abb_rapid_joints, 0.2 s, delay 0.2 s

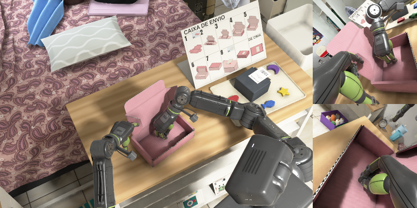R joints 61 22 -54 74 84 -77 -47, 531 -50 16, 0 0 -100, 6 100 0, 0, tips 15 49 122, 23 49 124, 5 49 124, -10 43 56, -22 42 51. L joints 57 33 -36 91 82 -72 -24, 552 100 143, 12 -26 -96, -44 85 -29, 70, tips 15 12 123, 16 -102 124, 6 -43 74, -10 -40 66, -21 -39 59. Torso joints 335. Base. Camera -99 410 1347, 48 -33 -81, -62 -78 -5
T_ROB_R: MoveAbsJ [60.6,22.5,-54.1,74.4,83.7,-77.0,-47.2], vmax, fine, tool0;
T_ROB_R: g_MoveTo 0.0;
T_ROB_R: Set_thumb [14.5,49.1,122.2];
T_ROB_R: Set_index [23.1,48.8,123.7];
T_ROB_R: Set_middle [5.4,49.3,124.0];
T_ROB_R: Set_ring [-10.4,42.6,56.0];
T_ROB_R: Set_little [-21.9,41.8,51.0];
T_ROB_L: MoveAbsJ [57.3,33.1,-36.3,90.8,81.7,-71.6,-23.9], vmax, fine, tool0;
T_ROB_L: g_MoveTo 69.9;
T_ROB_L: Set_thumb [15.3,12.0,122.8];
T_ROB_L: Set_index [16.1,-102.5,124.2];
T_ROB_L: Set_middle [6.4,-43.2,73.8];
T_ROB_L: Set_ring [-9.6,-40.5,66.1];
T_ROB_L: Set_little [-21.3,-39.3,59.5];
Set_torso [334.6];
Set_base [0.0,0.0,0.0];

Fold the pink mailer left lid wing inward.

T_ROB_R: MoveAbsJ [59.7,22.3,-54.7,73.4,83.1,-76.4,-48.0], vmax, fine, tool0;
T_ROB_R: Set_thumb [17.2,62.7,116.0];
T_ROB_R: Set_index [21.1,43.1,121.3];
T_ROB_R: Set_middle [5.2,42.7,120.2];
T_ROB_R: Set_ring [-10.7,43.0,55.8];
T_ROB_R: Set_little [-21.5,41.8,51.0];
T_ROB_L: MoveAbsJ [58.0,26.8,-35.0,77.4,86.4,-68.7,-38.3], vmax, fine, tool0;
T_ROB_L: g_MoveTo 72.2;
T_ROB_L: Set_thumb [15.4,11.8,123.0];
T_ROB_L: Set_index [16.7,-106.0,122.7];
T_ROB_L: Set_middle [6.4,-43.2,73.9];
T_ROB_L: Set_ring [-9.7,-40.2,65.8];
T_ROB_L: Set_little [-20.8,-39.5,59.6];
Set_base [0.0,-0.1,0.0];
